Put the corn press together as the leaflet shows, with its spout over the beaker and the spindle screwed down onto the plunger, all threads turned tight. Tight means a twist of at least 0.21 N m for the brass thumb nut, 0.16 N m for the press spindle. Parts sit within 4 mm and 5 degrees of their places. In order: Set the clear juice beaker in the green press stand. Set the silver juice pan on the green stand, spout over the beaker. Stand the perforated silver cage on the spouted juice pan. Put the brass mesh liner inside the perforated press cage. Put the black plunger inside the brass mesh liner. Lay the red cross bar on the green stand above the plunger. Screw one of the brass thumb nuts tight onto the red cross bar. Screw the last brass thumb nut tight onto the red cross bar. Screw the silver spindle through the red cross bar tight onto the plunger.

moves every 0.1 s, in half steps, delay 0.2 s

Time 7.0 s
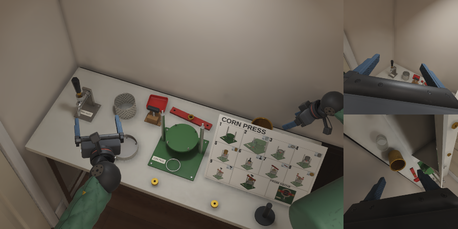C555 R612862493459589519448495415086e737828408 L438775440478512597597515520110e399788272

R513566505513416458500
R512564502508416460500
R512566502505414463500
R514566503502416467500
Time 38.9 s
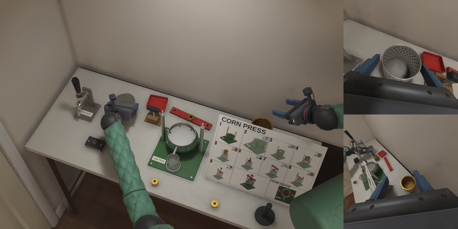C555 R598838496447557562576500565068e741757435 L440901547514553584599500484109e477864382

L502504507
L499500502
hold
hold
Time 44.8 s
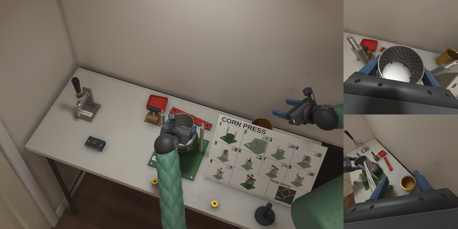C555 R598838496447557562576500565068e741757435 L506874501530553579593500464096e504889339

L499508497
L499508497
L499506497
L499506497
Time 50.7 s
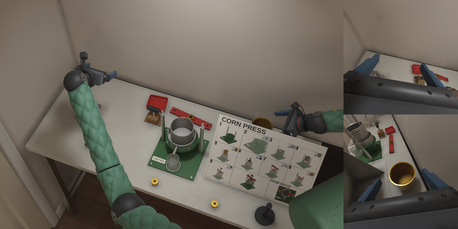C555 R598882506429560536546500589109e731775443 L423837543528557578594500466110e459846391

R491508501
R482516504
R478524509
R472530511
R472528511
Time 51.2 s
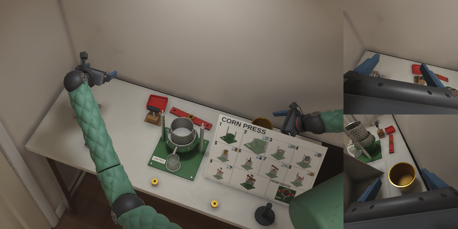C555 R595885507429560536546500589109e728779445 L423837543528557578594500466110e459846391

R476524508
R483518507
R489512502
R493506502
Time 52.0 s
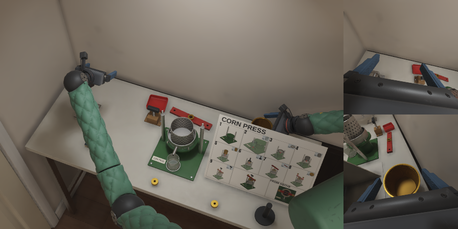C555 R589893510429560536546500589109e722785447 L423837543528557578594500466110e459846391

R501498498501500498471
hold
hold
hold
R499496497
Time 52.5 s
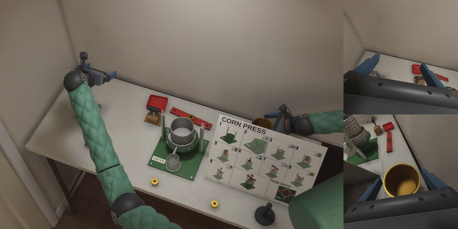C555 R589893510429561537546499589093e722785448 L423837543528557578594500466110e459846391

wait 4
R499488497
R498478499501502498500
R493458502501506498500
R485440505500512500500
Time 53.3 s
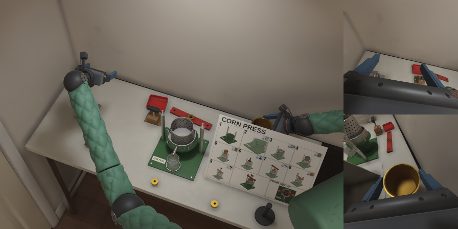C555 R589892510429561537546499589093e722783448 L423838543528557578594500466110e459846391

R476420513500520500500
R469404516500528500500
R461396520500534500500
R460398522500536500500
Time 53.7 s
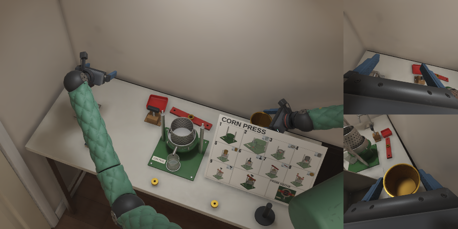C555 R585879513434561544555499583093e721774451 L423837543528557578594500466110e459846391

R458398523500538500500
R456400522500538500500
R446416514500536500500
R435430508502538501500
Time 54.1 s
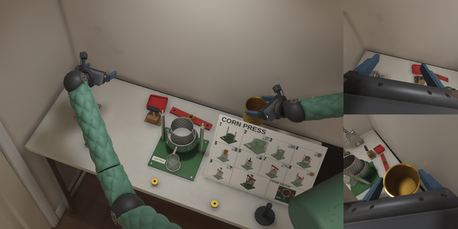C555 R577858518448561560575499566093e714766456 L423838543528557578594500466110e459846391

R422456497503538499500
R410476491501538498500
R397488486500538500500
R394496483502538501500
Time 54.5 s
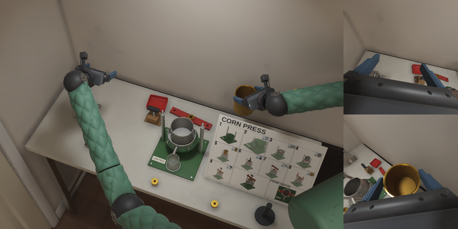C555 R561846519468561573591499541093e695766466 L423838543528557578594500466110e459846391

R394498481502538501500
R395498479502538501500
R397496478500538500500
R400498476500538500500
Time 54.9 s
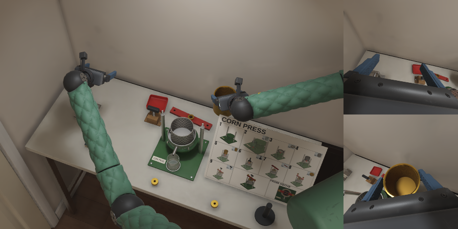C555 R541846517486561578598499518093e665773474 L422838543528557578594500466110e459846391

R403496469500536500500e342532500
R411498459502534501500
R420498450502528501500
R431504443500520500500
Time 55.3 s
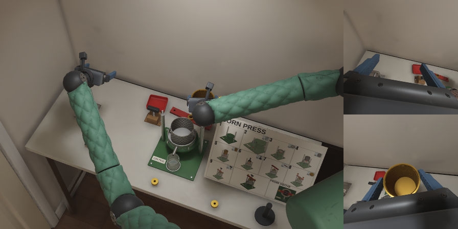C555 R520846511508561579600498491093e634778475 L422838543528557578594500466110e459846391

R446510449500512500500
R465510462
R483512477
R494510487
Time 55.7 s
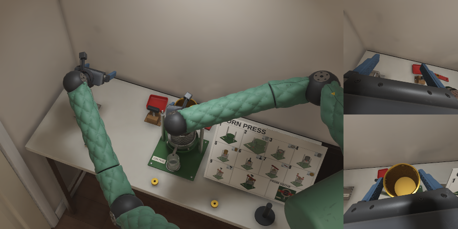C555 R506848501519561577598498478093e618784472 L422838543528557578594500466110e459847391

R501506496500502500500
hold
hold
hold
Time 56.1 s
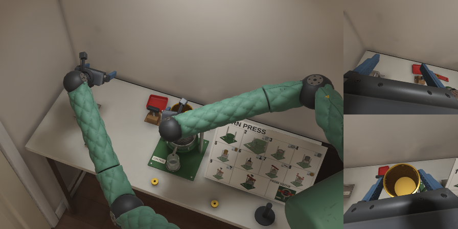C555 R505850499519561577597498477093e616786471 L423838543528557578594500466110e459846391

hold
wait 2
R505496498
hold
hold
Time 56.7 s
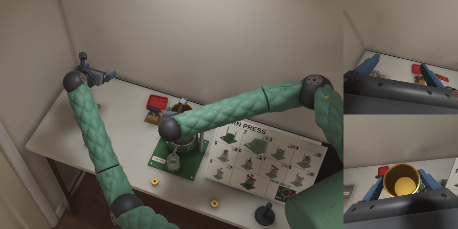C555 R504850499519561577597498477093e616785471 L422838543528557578594500466110e459846391

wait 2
R505500498
R505504498501500503500
R507510498
R505516498
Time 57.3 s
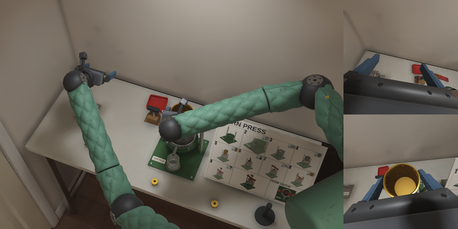C555 R505851499519560577597499477093e617786471 L422838543528557578594500466110e459846391

R505524498
R503534497
R503542497
R501548498
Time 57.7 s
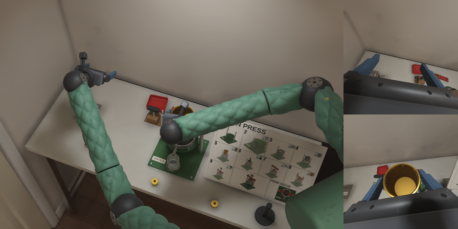C555 R505857499519560578597500477093e617789471 L422838543528557578594500466110e459846391

R503550499
R503544497e483524489
R503536497
R501526498
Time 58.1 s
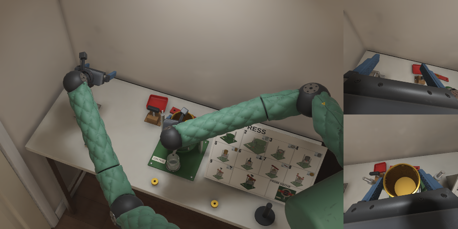C555 R505867499519560578597499477093e616795469 L422838543528557578594500466110e459846391

R501518496
R503508497
R504502499
hold
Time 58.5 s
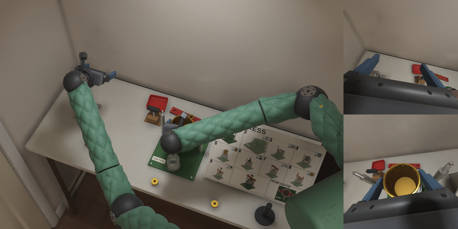C555 R505871499518560578597500477093e615796468 L422838543528557578594500466110e459847391

R503500499
hold
hold
R503496499
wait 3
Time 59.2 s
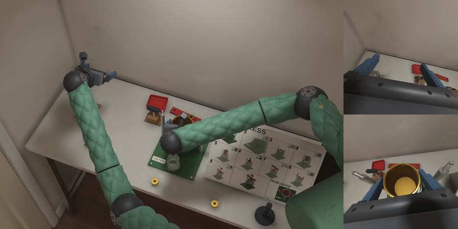C555 R505871499519560578597500477093e615796468 L422838543528557578594500466110e459846391

R503496497500500500517
hold
hold
hold
R503498499
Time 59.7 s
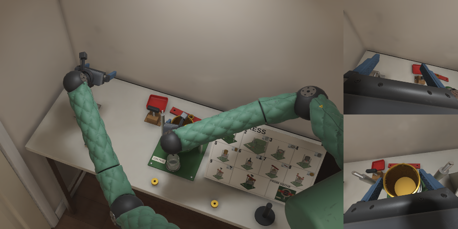C555 R505871499519560578597499477110e615796468 L423838543528557578594500466110e459847391

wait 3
R503492492 L514498490500502500500
R501486485 L526502480500504500495
R498474476 L545508465498508499500
R496464469 L560510452499512502491
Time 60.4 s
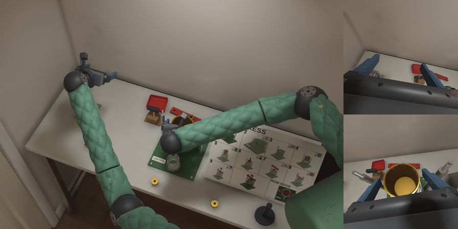C555 R505870498519560578597499477110e615796468 L425838541529557577594500465110e460848390

R502450467499496502500 L578516439499514502500
R512440468499492502500 L588520432499516502497
R528430476497486501500 L597522427497518501500
R542428485498482499500 L594520428498518499496
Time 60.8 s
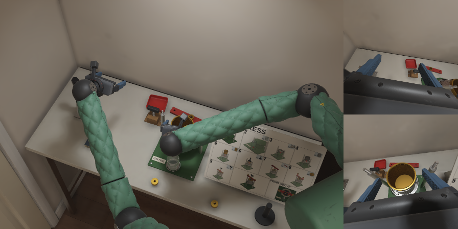C555 R505861492516561578598500480110e617792470 L439842530535558574590501456098e464858380

R556424499498478499500 L594522428498518499500e519538454
R564422504497474501500 L596524429497518501497e518536451
R572430507497472501500 L595524426499520502500
R579444505497472501500e611448511 L595522426500520500497
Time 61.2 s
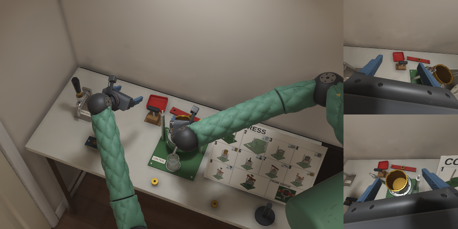C555 R515846491503562578600500496110e633781474 L458847515543559568584501446091e468868367

R587462506500472500500e622454504 L593524425498518499500
R591476507502472501500 L592522429498518499496
R599490508502472501500 L592524427497518501500
R602496507502472501500 L592522427499518502497
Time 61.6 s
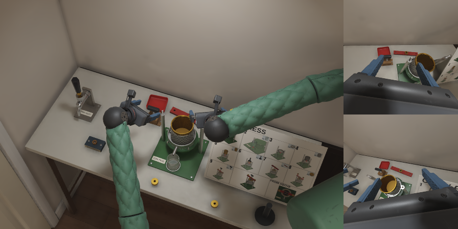C555 R532838492487562577599501516110e658771475 L477852500551560562577501436084e473875355

R604498508502472501500 L592522427499518502500
R602498507504472501500 L592522427498520499496
R604498506504472501500e641478451 L596524424498520499500
R602498505504472501500e636480443 L593522425497518501497
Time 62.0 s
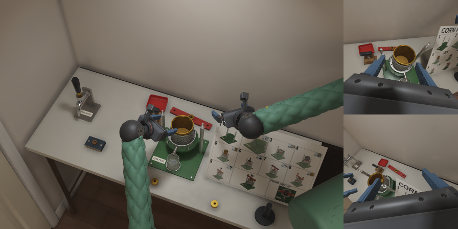C555 R553838494471561574593501536110e688767469 L495858485558561554568501426077e478881343

R602498505504472501500e636476435 L591524425497518501500
R604498506501472503500e632482424 L589522424500518500496
R602500505502474501500e624480422 L591524425500518500500
R599498504502476501500 L588522428497518501497
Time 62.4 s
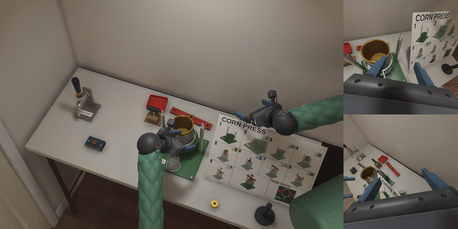C555 R575838495456559568584501554110e717762455 L515863470564562546558501418070e484885331

R590496505502482501500 L589522426497518501500
R575498504502488501500 L584524426498518499496
R550498503 L584524426500518500500
R533500502500498500500 L584522426500518500497
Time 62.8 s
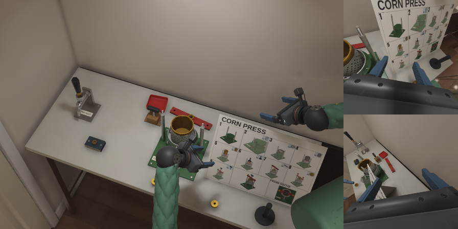C555 R594837496447557562576501565110e737759438 L533868454568563537547501412063e489888320

R515498501 L587524425497518501500
L587522425497518501496
L589522426497518501500
L587522425498516499500
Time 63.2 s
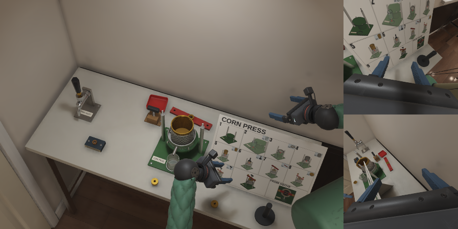C555 R598838497446557562576501565110e741759435 L552873439572564528536500407056e493889310

L587522425500514500500
R499496496 L584522426500512500500
L578520432
L565516443500504500500
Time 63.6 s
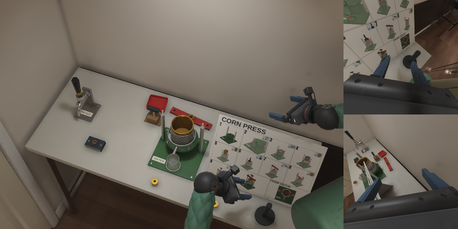C555 R599838497446557562576501565110e741759434 L570878425574564520526500404056e499890300

L547512459
L529506474
L513500488
hold
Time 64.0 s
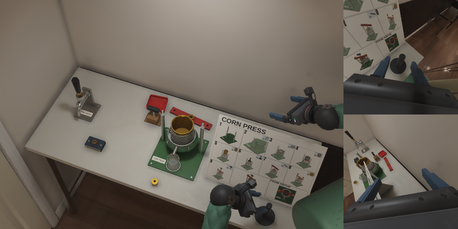C555 R599838497446557562576501565110e741759435 L580881416574564519525500403056e504890292

hold
hold
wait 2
R497496497
R492496497
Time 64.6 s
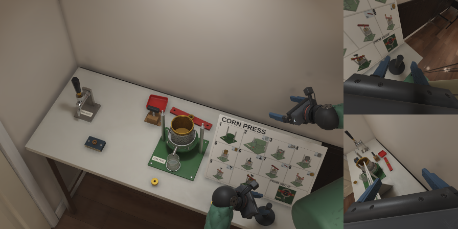C555 R599838497446557562576501565110e741759435 L581881415574564519525500403056e505890292

hold
R497498497
hold
L499498496
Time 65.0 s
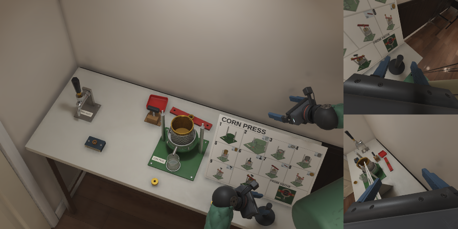C555 R598838497446557562576501565110e741759435 L581881415574564519525500403056e505890292

L499500496
L503506499
L508516503500500500494
L516526504
L522534504500500500491
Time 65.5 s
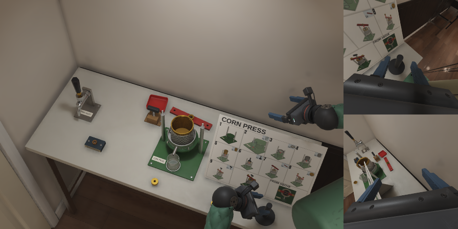C555 R598838496446557562576501565110e741759435 L582883416574564519525500403050e505890292

L528536506
L528534506501500498495
L524528504
L518520502
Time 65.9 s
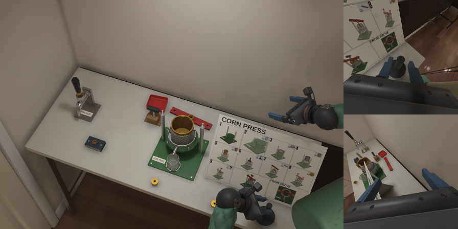C555 R598838497446557562576501565110e741759435 L587890417574564519524500403036e509890291

L510512502
L506506500
hold
hold
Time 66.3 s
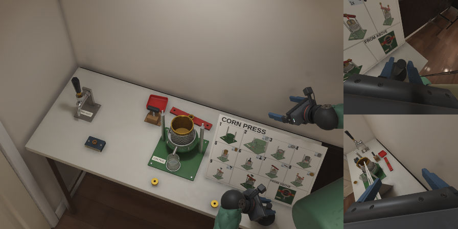C555 R598838497446557562576501565110e741759435 L590894418575564519524500403036e511890291

hold
L496498499500500500473
hold
L499498497
hold
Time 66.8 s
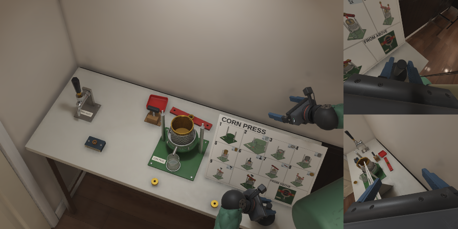C555 R598838497446557562576501565110e741759435 L590894418575564518524499403022e511890292

hold
hold
L496490499
L496478501499498502500
L492458504502496501500
